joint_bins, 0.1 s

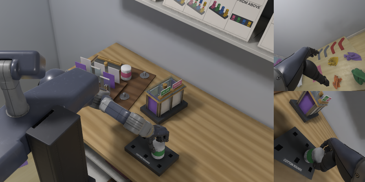R joints 93 52 89 112 -15 -96 -98, -232 -441 94, -25 4 -97, -16 -99 0, 33, tips 15 14 125, 15 80 126, 6 45 63, -10 42 56, -22 42 51. L joints -58 79 38 76 -59 -98 0, 544 -43 337, 0 0 -100, -100 0 0, 96, tips 15 12 123, 21 -106 124, 4 -106 125, -13 -107 122, -28 -104 102. Torso joints 578. Base. Camera -668 465 1292, 39 -64 -66, -85 -53 1

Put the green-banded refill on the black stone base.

130 128 128 126 128 127 128 47 128 128 128 128 128 128 128 128 128 128 128 128 128 128 128 128 128 128 128 128 128 128 255 128 128 128 128 128 128 128 128 128 128 128 128 128 128 128 128 128 128 128
